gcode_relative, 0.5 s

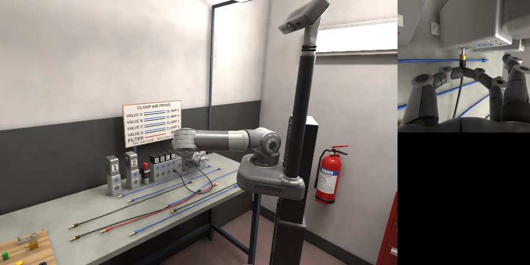R 510 -329 48, -1 -72 -70, -43 -63 65, 0, tips 0 -13 160, 30 94 177, 0 7 162, -30 94 176. Base. Camera 47 1106 720, 29 -92 -27, -95 -30 2

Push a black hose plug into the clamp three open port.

G91 G1 X-9.7 Y6.1 Z0.0
M100 (base) 0.7 0.0 0.0
